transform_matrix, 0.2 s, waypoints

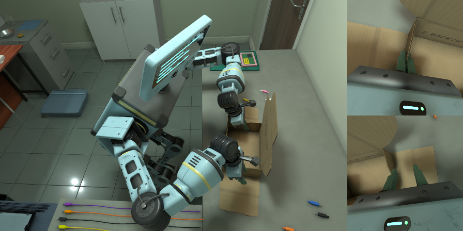R 566 -227 102, 43 4 -90, 10 -99 0, 42. L 549 66 30, 51 5 -86, 9 -100 0, 2. Base. Camera 503 -645 927, -28 59 -76, 94 33 -9
right matrix: 0.898 0.102 0.429 0.566 0.092 -0.995 0.044 -0.227 0.431 0.000 -0.902 0.102; gripper: 0.042
left matrix: 0.857 0.093 0.507 0.549 0.081 -0.996 0.046 0.066 0.509 0.002 -0.861 0.030; gripper: 0.002
base: 0.000 0.000 0.000

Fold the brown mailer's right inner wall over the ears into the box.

right matrix: 0.956 0.108 0.271 0.578 0.097 -0.994 0.055 -0.272 0.275 -0.027 -0.961 0.088
left matrix: 0.832 0.097 0.547 0.553 0.077 -0.995 0.059 0.069 0.550 -0.007 -0.835 0.017; gripper: 0.000
